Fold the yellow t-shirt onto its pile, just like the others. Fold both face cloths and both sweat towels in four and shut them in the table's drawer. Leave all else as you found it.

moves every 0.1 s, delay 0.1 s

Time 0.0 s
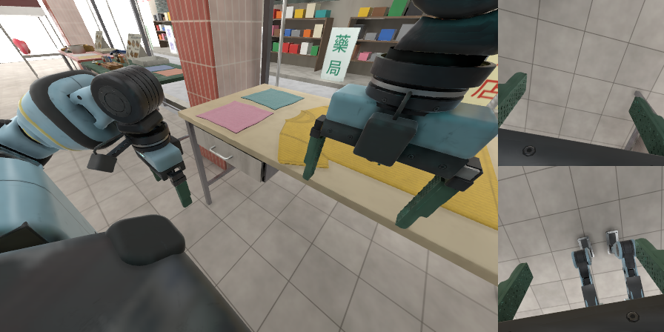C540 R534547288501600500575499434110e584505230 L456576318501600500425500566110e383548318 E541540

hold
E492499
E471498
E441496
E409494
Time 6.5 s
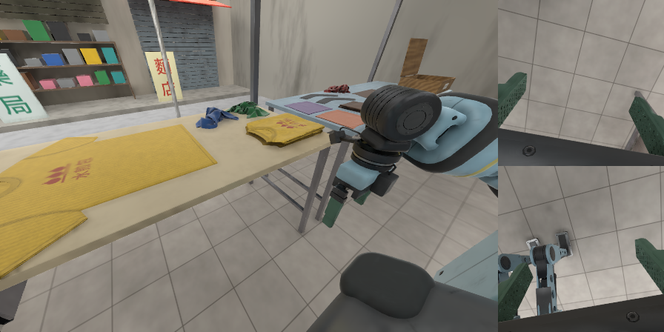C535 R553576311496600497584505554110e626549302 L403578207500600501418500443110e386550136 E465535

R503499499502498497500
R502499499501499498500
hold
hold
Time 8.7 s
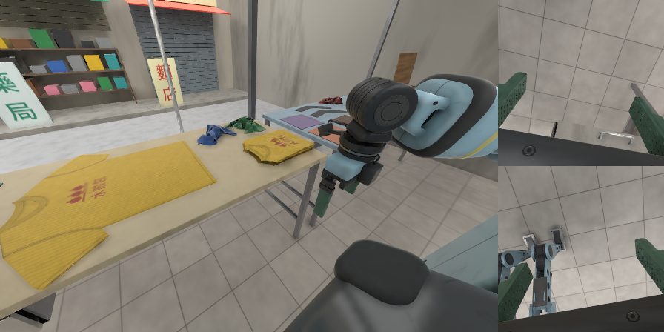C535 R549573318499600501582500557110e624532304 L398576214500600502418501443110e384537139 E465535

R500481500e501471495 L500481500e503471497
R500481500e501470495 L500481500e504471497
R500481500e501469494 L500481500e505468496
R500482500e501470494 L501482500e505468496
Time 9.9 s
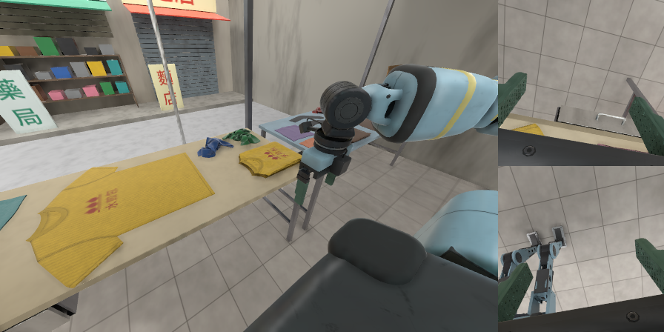C535 R541577330499600501583500556110e615517307 L390580226499600502418500443110e383520149 E465535

R499495501499500500500e495475497 Le505473503
R500500501e496488499 L500500501499500499500
Re499500500 L500502500
hold
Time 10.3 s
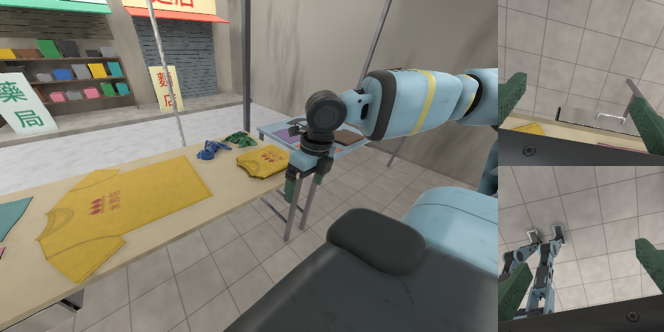C535 R538582335500600500583500556110e610515311 L387585231500600500418500442110e381518155 E465535

R500498499500500500500
hold
E503500
E521503
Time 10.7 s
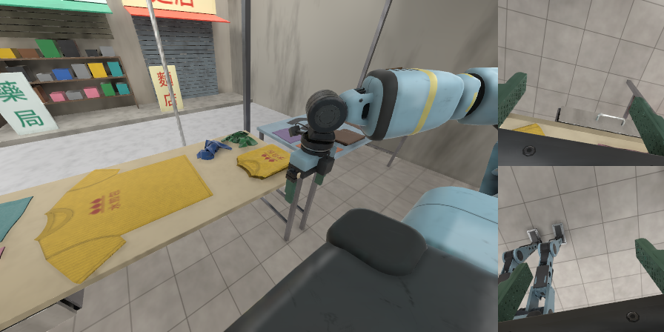C535 R538581334500600500583500557110e611515311 L387584230500600500418500443110e382518154 E465535

E551507
E583512
E604515
E606515
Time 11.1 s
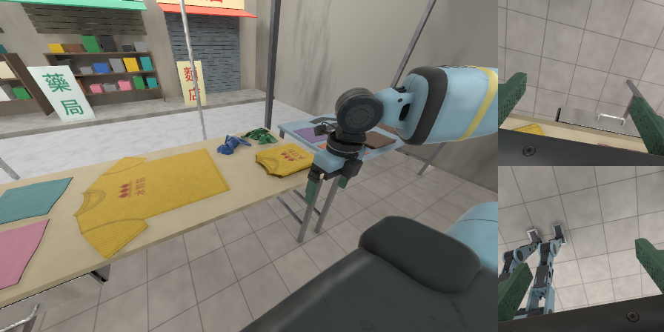C537 R561581323500600500593500536110e627514283 L390583256500600500407500463110e368517184 E478537

E588513
E556508
R500499500
hold
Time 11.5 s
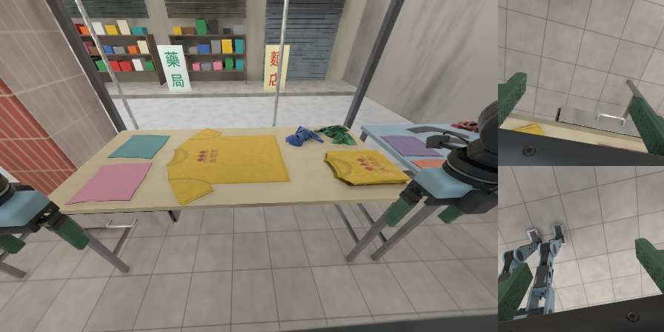C540 R591579296500600500600500501110e638513236 L407582293500600500400500498110e360516233 E499540

hold
hold
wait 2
E500502
E500519
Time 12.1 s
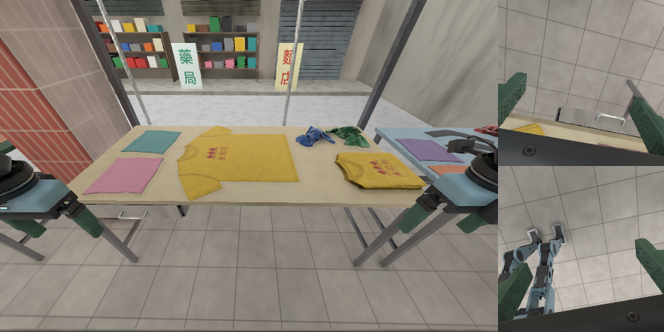C540 R592579294500600500600500499110e638513233 L408582295500600500400500500110e360516236 E500540

E500549
E500579
E500596
E500591
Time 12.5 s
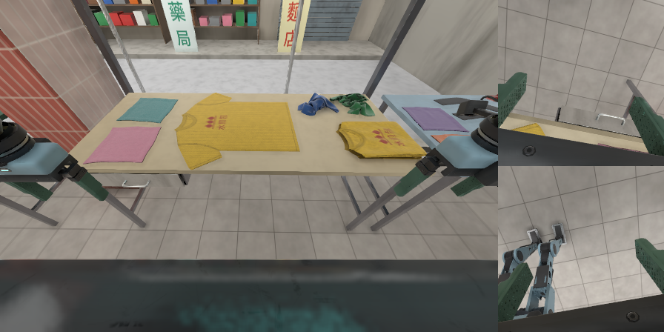C552 R592575296500600500600500499110e638509236 L408578298500600500400500500110e360512238 E500552

E500565
hold
hold
hold
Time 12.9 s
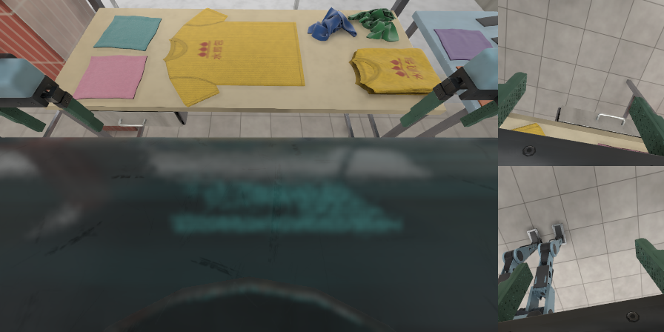C568 R592570301500600500600500499110e638504240 L408573302500600500400500500110e360507242 E500568

hold
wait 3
E500488
E500463
E500434
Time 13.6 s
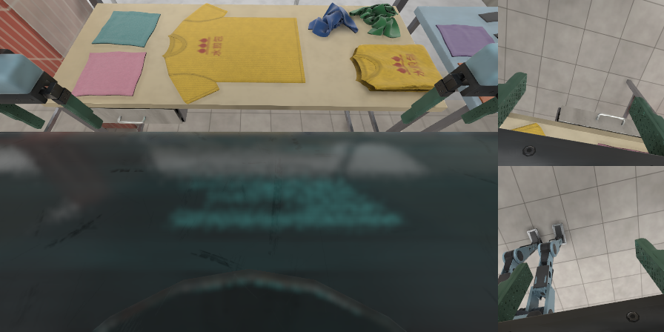C567 R592571301500600500600500499110e638505240 L408573302500600500400500500110e360507242 E500567

E500417
E500421
E500445
hold
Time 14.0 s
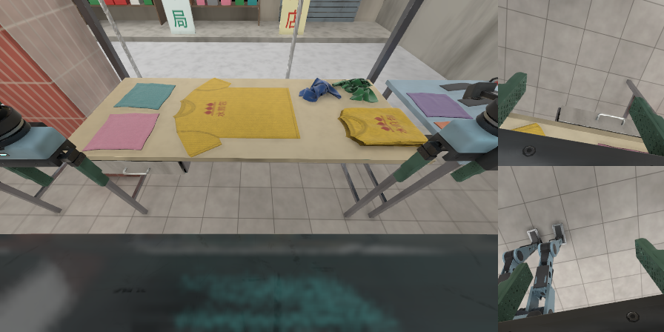C551 R592575296500600500600500499110e638509235 L408578297500600500400500500110e360512238 E500551

hold
hold
hold
hold
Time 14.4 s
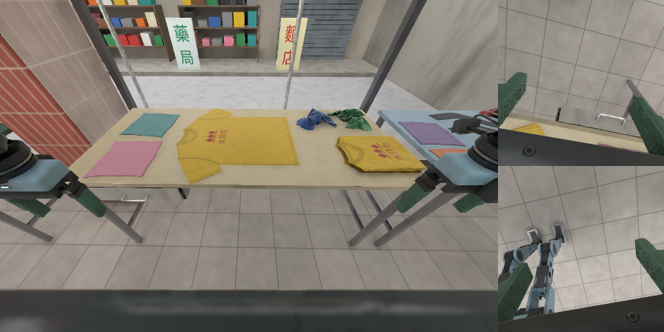C545 R592577295500600500600500499110e638511234 L408580296500600500400500500110e360514237 E500545

hold
R499501503500496500460 L501501502500504500460
R498503505500492500460 L502502505500507500460
R498504508500489500460 L502503508500511500460
R497505510500486500461 L503504510500514500460
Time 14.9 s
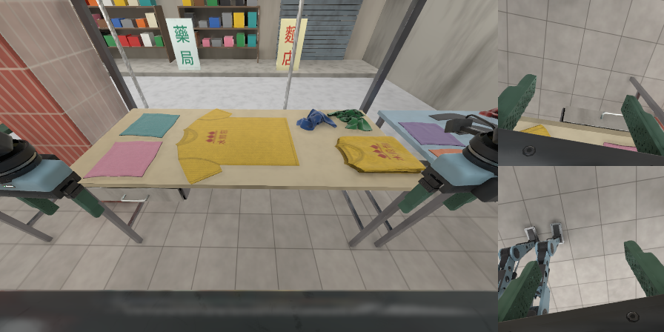C545 R591578297500600500600500509074e637511236 L409581298500600500401500510077e361513239 E500545

R497505511500484500500 L504504511501516500473
R497505511500484500500 L504505511501516499500
R497505511501484500500 L503505510500516499500
R496505510501484500500 L503504510500516500500
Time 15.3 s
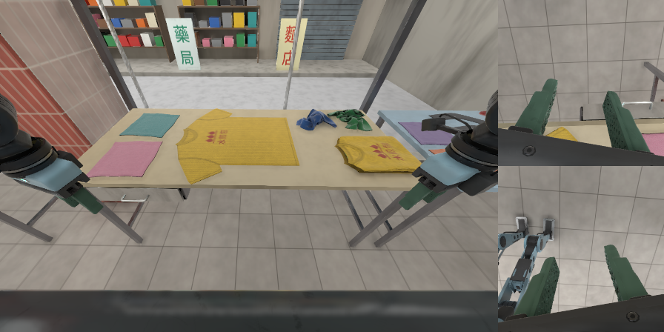C545 R590581302500600500594500533050e635509242 L410583303501600500406501534050e363512244 E500545

R496505510500484500500 L504504511500516500500
R497505511500484500500 L504504511500516500500
R497506511500485500500 L503505510500515500500
R496505511500485500500 L503504510500515500500
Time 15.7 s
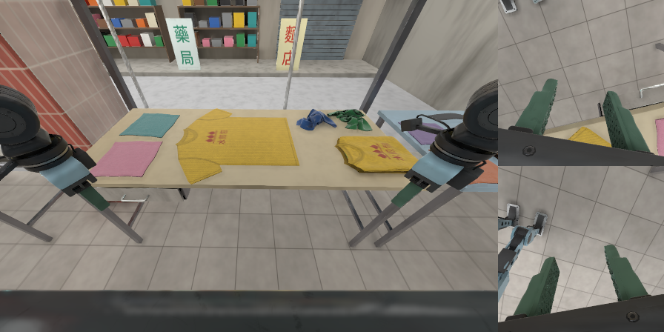C545 R589583306500600500584500555050e634508247 L412585307500600500417500555050e365510249 E500545

R496505510500484500500 L503504511500516500500
R497505510500484500500 L503504511501516499500
R497506511500484500500 L504504511501516499500
R497505511500484501500 L504504510500516500500
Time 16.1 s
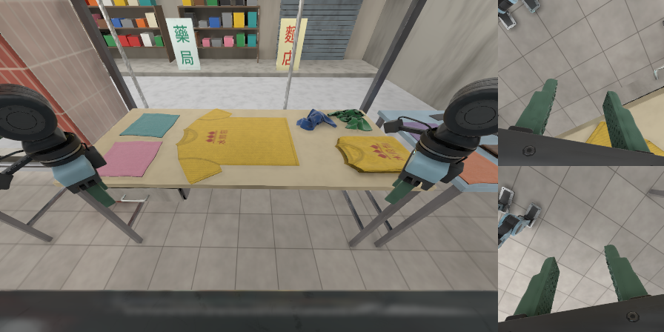C545 R587585311500600500568500573050e631508252 L413587312501600500433500574050e367510254 E500545

R497505510500485501500 L503505510500515500500
R497505510500485500500 L503504510500515500500
R496505511500484500500 L503504511500516500500
R496505511501484500500 L504505511500516500500
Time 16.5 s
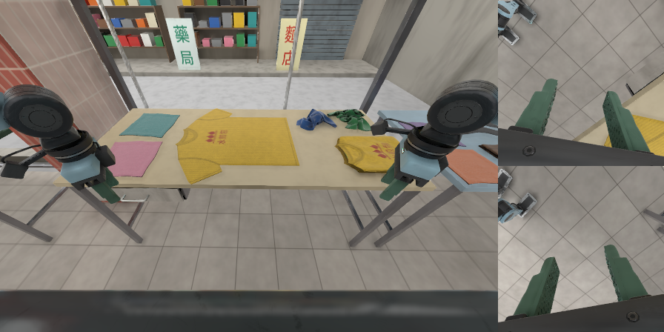C545 R586588316500600500548501587050e629509257 L415588317500600500452500588050e370509259 E500545

R497506511501485500500 L504505510500516499500
R497506510500484500500 L504504510501516499500
R497505510500484500500 L503504510501515500500
R496505510500484500500 L503504511500515500500
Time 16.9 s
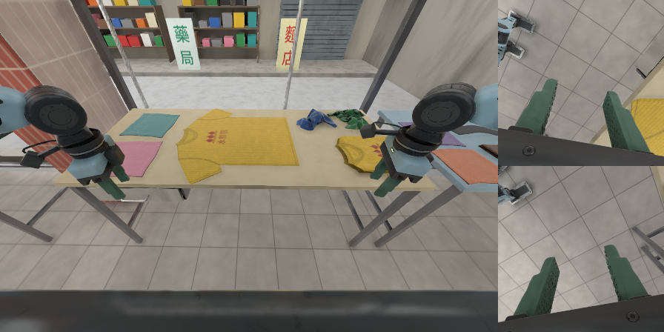C545 R585590319500600500529500596050e628509261 L416590320501600500472500596050e371510262 E500545

R496505511500484500500 L503504511500516500500
R497505511500485500500 L503505510500516500500
R498504509500488500500 L503504508500512500500
R498503506500492500500 L502502506500508500500
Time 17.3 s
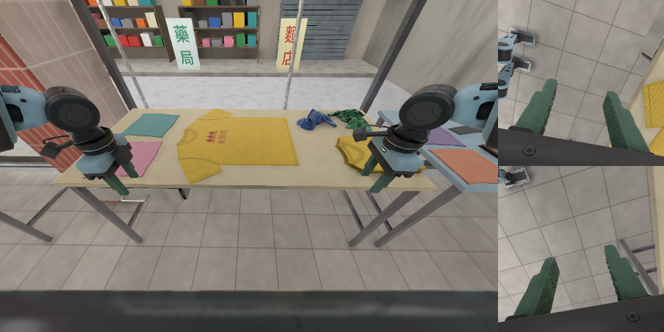C545 R583592324500600500504500600050e625510266 L418592325500600500497500600050e374511268 E500545

R499501503501496500500 L501501503501505500500
hold
hold
R500500499500500500500
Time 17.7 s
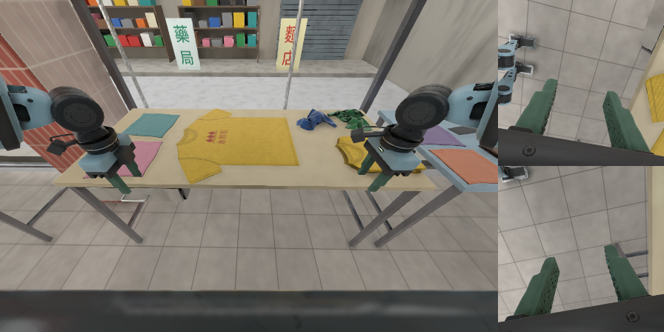C545 R583592325500600500501500600050e625511267 L418593326500600500501500600050e374511268 E500545

hold
B504501500
B512501500
B521502500
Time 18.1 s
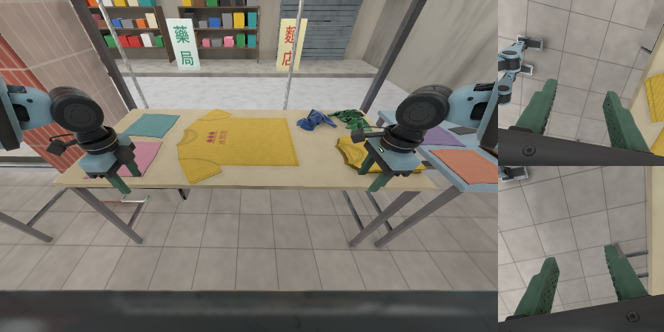C545 R583592325500600501501499600050e625511267 L418592326500600501501499600050e374511269 E500545

R500502504 B529503500
B537505500
B544506500
B551506500
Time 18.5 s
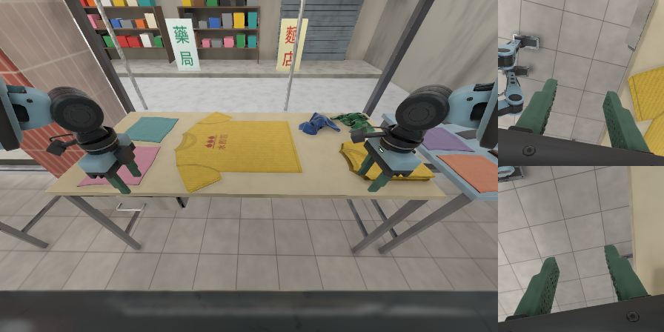C545 R583592325500600501501499600050e625511267 L418592326500600501501499600050e374511269 E500545

B556506500
B561507500
B564508501
B567508501
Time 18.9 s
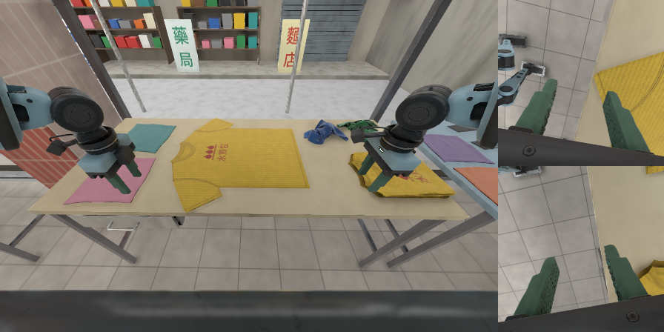C545 R583592325500600501501499600050e625511263 L418592326500600501501499600050e375511265 E500545

B568508500
B569508500
B569508500
B568508500
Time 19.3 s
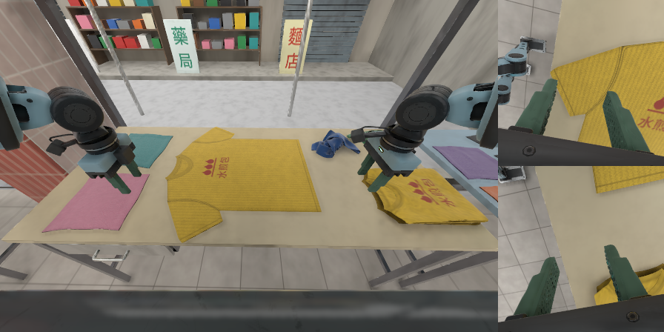C545 R583592325500600500501500600050e625511267 L418592326500600500501500600050e374511268 E500545

B565507500
B561507500
B556507500
B551506500
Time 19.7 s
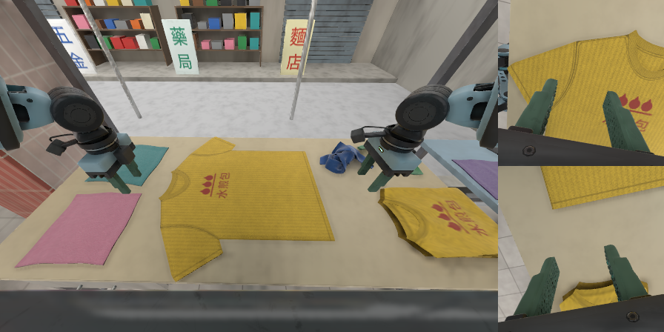C545 R583593325500600500501500600050e626511263 L418593326500600500501500600050e375511265 E500545

B545505500
B538505500
B530504501
B522502501
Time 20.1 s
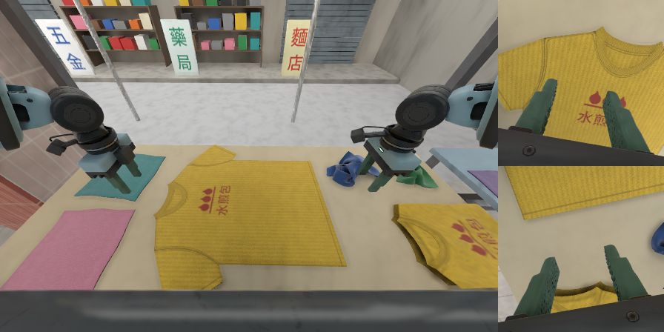C545 R583593325500600500501500600050e625511266 L418593326500600500501500600050e374511267 E500545

B514501500
L501499498500500500500
hold
hold
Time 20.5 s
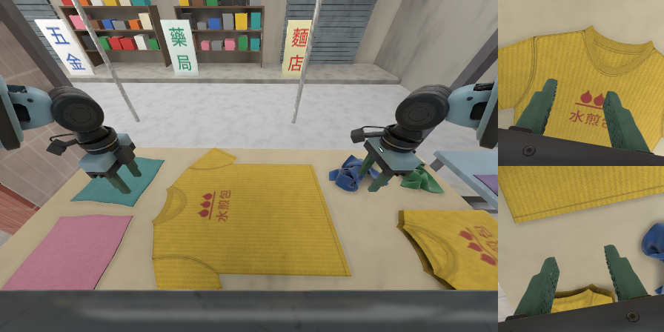C545 R583593325500600500501500600050e625511266 L418593326500600500501500600050e374511268 E500545

hold
hold
hold
hold
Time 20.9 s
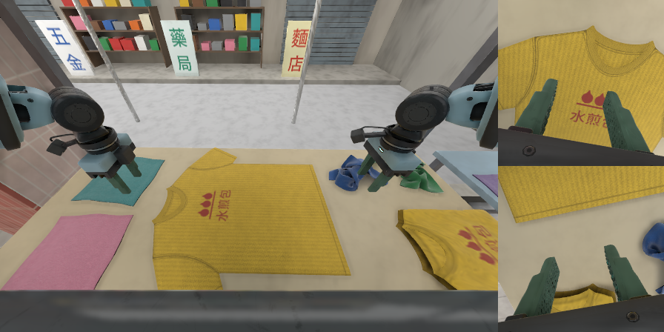C545 R583592325500600500501500600050e625511266 L418593326500600500501500600050e375511268 E500545

hold
R500501500 L500501500
R500509500499500500500e500505503 L500508500499500500500e500506503
R500519500498500500500e502514506 L500519500498500500500e498515506
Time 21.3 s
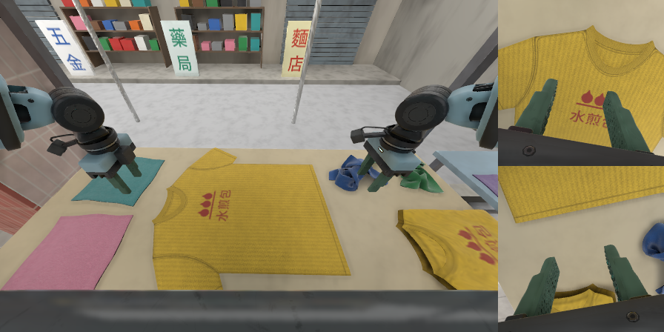C545 R583593324500600500501500600050e625510266 L418593325500600500501500600050e375511268 E500545

R500526500e505525507 L500527499e495525507
R500523501500500500500e506525504 L500524501500500500500e494525504
R500525499e505525504 L499525499e495524504
R500519500501500500500e504521501 L500518500e496520501
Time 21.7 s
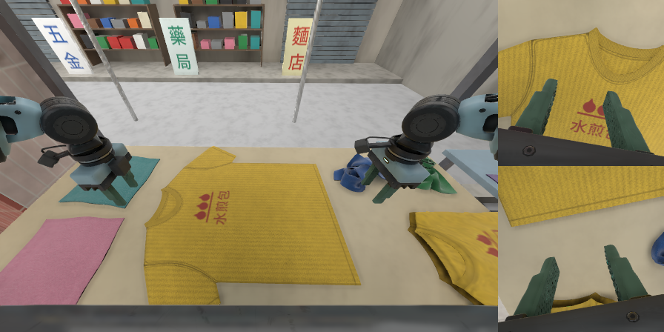C545 R583594316500600498501502600050e627511261 L418595317500600498501502600050e373511262 E500545

R500517500e504520499 L500517500501500500500e497520500
R500516500501500500500e504521499 L500516500501500500500e496521499
R500511500e503518497 L500511500501500500500e497518497
R500504500501500500500e502512496 L500504501501500500500e498512496
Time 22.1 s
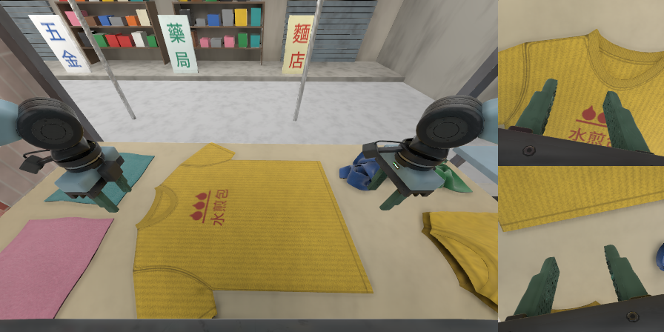C545 R583590310500600500501500600050e628509254 L418590311500600499501501600050e371509256 E500545

R500500500e501504497 L500500500501500500500
R500498501
hold
hold
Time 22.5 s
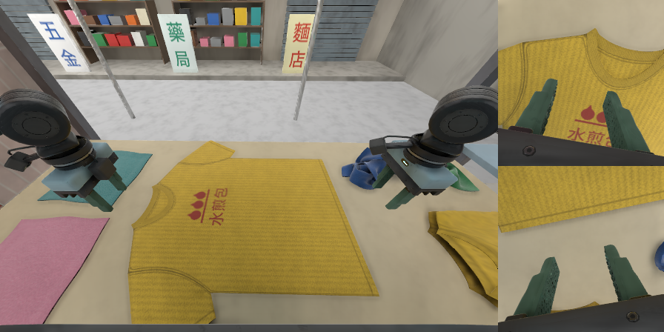C545 R583588309500600500501500600050e629507253 L418588310500600500501500600050e371508254 E500545

hold
L499500500
L497499502501499500500
L493498504502498500500
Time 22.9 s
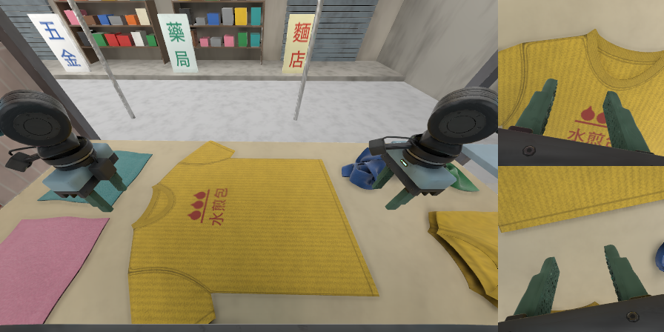C545 R583588309500600500501500600050e629507253 L417588311500600501500499600050e370508254 E500545

L488496505503497499500
L484494507504495499500
L479493508504494499500e492503486
L475492509505493498500e490505483
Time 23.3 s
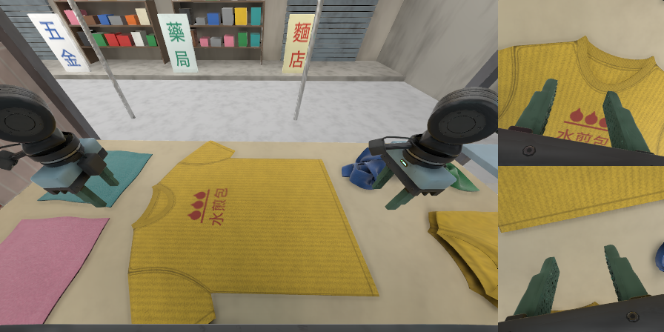C545 R583588309500600500501500600050e629507253 L412586313501600505495495600050e368510251 E500545

L472492510506492498500e488508480
L469492509507491497500e487513478
L466493509508490497500e486517477
L463494508508489496500e486521477
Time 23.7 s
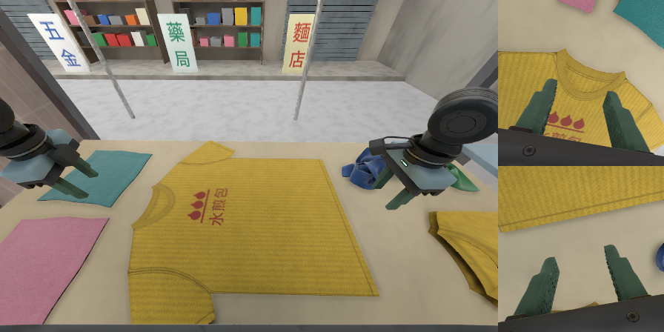C545 R583588309500600500501500600050e629507253 L397582317505598517480484597050e361516240 E500545

L463497507508489495500e486525476
L464500506508489495500e487529477
L465503506507490494500e489532481
L467508507507490493500e491536484
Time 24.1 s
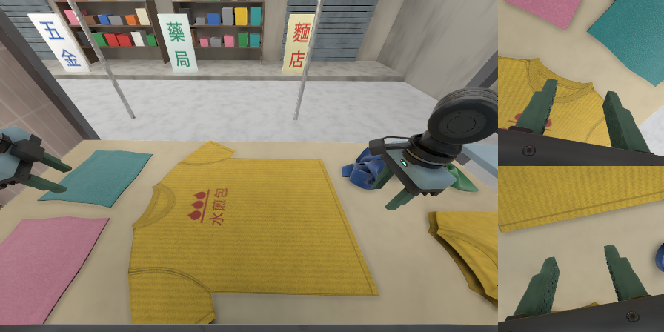C545 R583588309500600500501500600050e629508253 L383581320509596528465477591050e357525232 E500545

L471513508507491493500e493541487
L478517509506492492500e496543492
L484520511506493491500e499544497
L492523515505494491500e502546502
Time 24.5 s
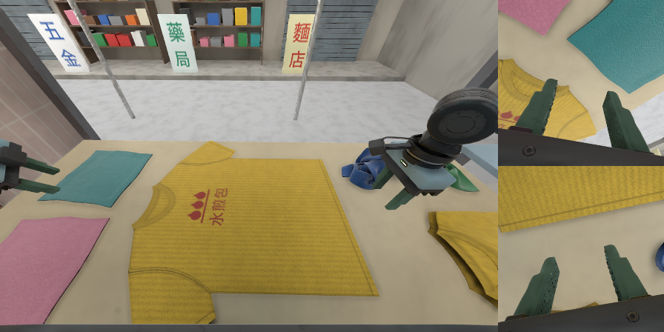C545 R583587309500600500501500600050e629507252 L371588324517590540449474582050e353546226 E500545

L500524519505496491500e506547511
L509526525504498491500e510547518
L515533526501500492500e513544524
R500500500 L519530526500502495500e516537528
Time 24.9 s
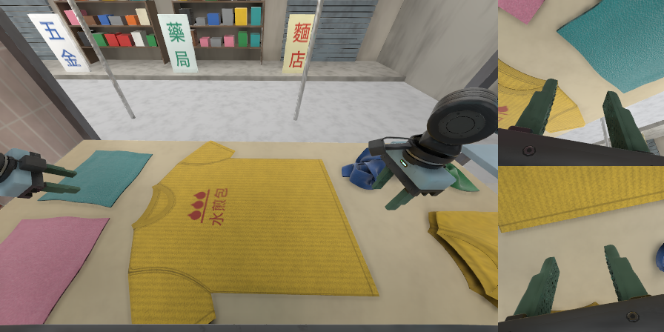C545 R583588309500600500501500600050e629507253 L374600334528585545443477579050e358566233 E500545

L523533524497504497500
L526535522494506500500
L529535521492508502500
L532530521492510503500
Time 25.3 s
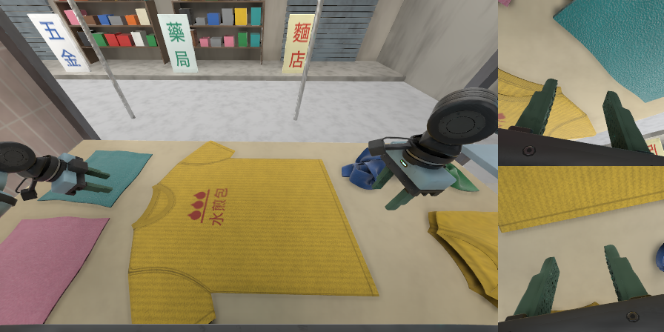C545 R583588309500600500501500600050e629507253 L386615344533588534451485586050e367579249 E500545

L534524520492511505500
L535518519492512506500
L535512518493512507500
L534507517494512508500e526494536
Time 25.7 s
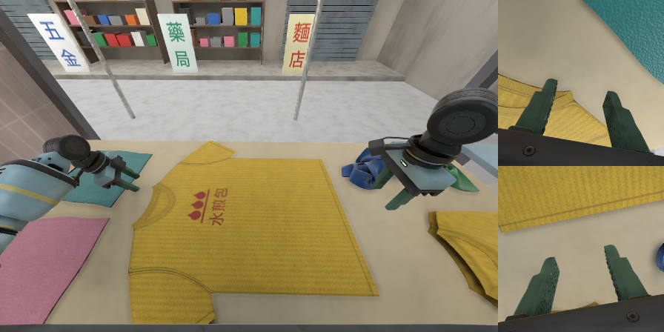C545 R583588309500600500501500600050e629507253 L399623352531593520466492594050e376582262 E500545

L532502516494512509500
L528497515495512509500
L525494513496511509500
L522492512497509510500
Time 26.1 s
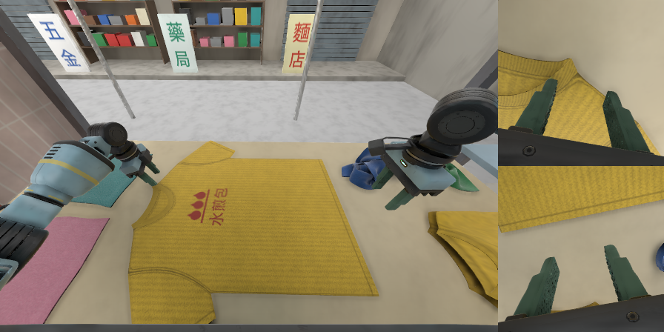C545 R583588309500600500501500600050e629507253 L413623359518598506486496599050e391578280 E500545

L518491510497508509500
L515490509498507508500
L512490508498506508500
L510491506499505506500e511487513
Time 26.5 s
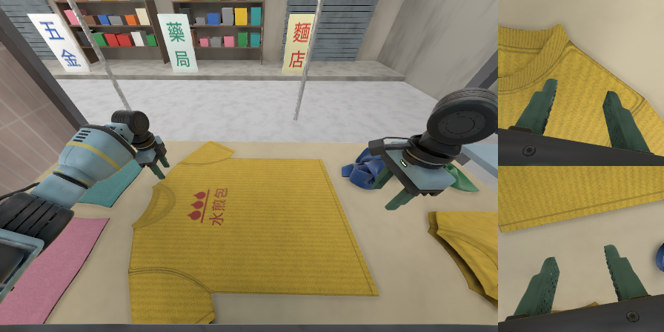C545 R583588309500600500501500600050e629507253 L420619363507600502496499600050e398574286 E500545

L508492505499503505500
L504494503499502504500
L503497502
L501499501
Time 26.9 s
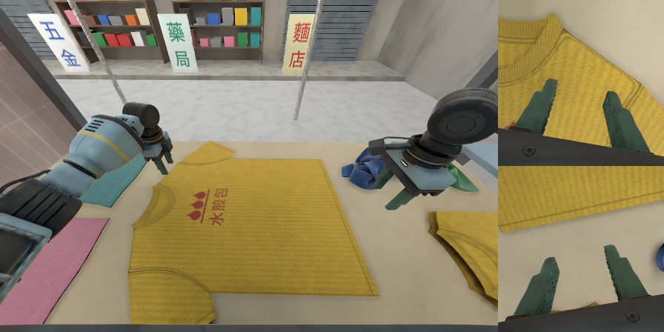C545 R583588309500600500501500600050e629507253 L422616365500600500501500600050e403569290 E500545

hold
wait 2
R502499501501501500500
R506497502
R511496503502502501500
